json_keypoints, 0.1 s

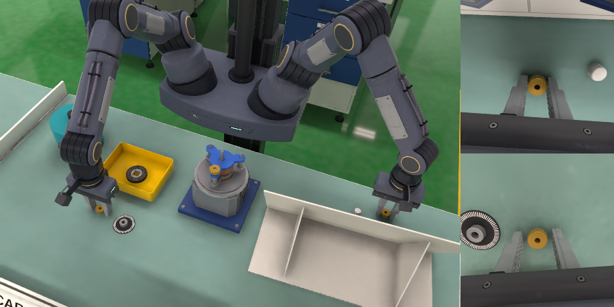R 599 -155 15, 0 0 -100, 0 -100 0, 36. L 326 534 16, 0 0 -100, 1 -100 0, 24. Base. Camera 1066 334 916, -64 -21 -74, -36 93 4
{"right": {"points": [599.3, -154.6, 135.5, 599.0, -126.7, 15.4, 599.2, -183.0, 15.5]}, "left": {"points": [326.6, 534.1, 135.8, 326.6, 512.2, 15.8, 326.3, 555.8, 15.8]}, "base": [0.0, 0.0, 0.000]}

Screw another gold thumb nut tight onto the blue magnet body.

{"right": {"points": [599.2, -154.8, 135.5, 599.1, -144.1, 15.5, 599.2, -165.8, 15.5]}, "left": {"points": [326.7, 534.0, 135.8, 326.6, 523.7, 15.8, 326.5, 544.2, 15.8]}}
